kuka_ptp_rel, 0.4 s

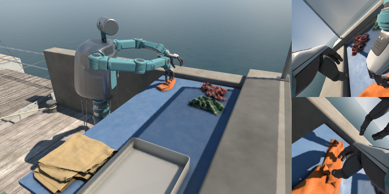R joints 91 -8 -88 46 81 -52 -2, 601 125 48, -4 -5 -100, 56 83 -7, 44, tips 15 17 124, 21 76 126, 4 76 125. L joints 93 49 -85 96 43 -43 51, 679 211 152, 36 -9 -93, -90 23 -37, 42, tips 15 -18 124, 21 -75 125, 4 -75 125. Torso joints 233. Base. Camera 529 -1573 752, -7 89 -46, 100 6 -3

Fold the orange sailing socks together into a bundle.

R: PTP_REL {A1 1.97, A2 1.11, A3 2.73, A4 2.07, A5 1.35, A6 -1.37, A7 -2.60}
R: GRIP(44.2)
L: GRIP(41.8)
